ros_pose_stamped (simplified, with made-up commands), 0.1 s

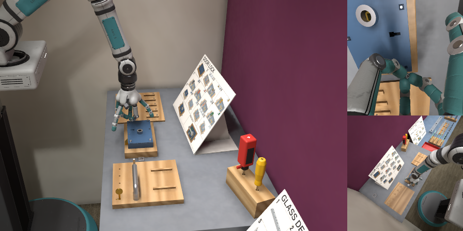R 496 4 892, 0 0 -100, -47 88 0, 4, tips 0 -9 133, 94 -31 142, 7 10 134, -6 7 132, -94 -30 143. Base. Camera 452 -1350 1713, 15 85 -51, 99 -16 2
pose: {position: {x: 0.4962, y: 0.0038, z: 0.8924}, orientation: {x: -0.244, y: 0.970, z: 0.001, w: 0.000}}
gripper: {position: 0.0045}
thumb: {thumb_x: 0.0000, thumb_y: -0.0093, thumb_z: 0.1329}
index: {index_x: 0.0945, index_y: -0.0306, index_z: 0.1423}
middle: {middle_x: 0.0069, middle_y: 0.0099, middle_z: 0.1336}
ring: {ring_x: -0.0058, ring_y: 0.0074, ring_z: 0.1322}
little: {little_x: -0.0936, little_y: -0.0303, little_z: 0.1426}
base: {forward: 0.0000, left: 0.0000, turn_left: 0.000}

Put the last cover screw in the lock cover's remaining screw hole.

pose: {position: {x: 0.4966, y: 0.0022, z: 0.8921}, orientation: {x: -0.244, y: 0.970, z: 0.001, w: 0.001}}
gripper: {position: 0.0000}
thumb: {thumb_x: 0.0000, thumb_y: -0.0060, thumb_z: 0.1308}
index: {index_x: 0.0942, index_y: -0.0305, index_z: 0.1425}
middle: {middle_x: 0.0042, middle_y: 0.0049, middle_z: 0.1299}
ring: {ring_x: -0.0041, ring_y: 0.0060, ring_z: 0.1315}
little: {little_x: -0.0933, little_y: -0.0301, little_z: 0.1428}
base: {forward: -0.0001, left: 0.0001, turn_left: 0.000}
